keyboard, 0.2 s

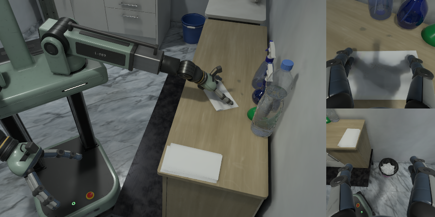R -256 648 374, 78 60 -16, -18 -3 -98, 126, tips 0 -75 146, 12 74 147, -12 74 147. L 271 801 899, 73 64 23, 25 6 -97, 124, tips 0 71 146, 12 -70 147, -12 -70 147. Camera 1749, 0 71 70, 100 -1 0

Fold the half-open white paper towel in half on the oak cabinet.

L> d1 w2 x3
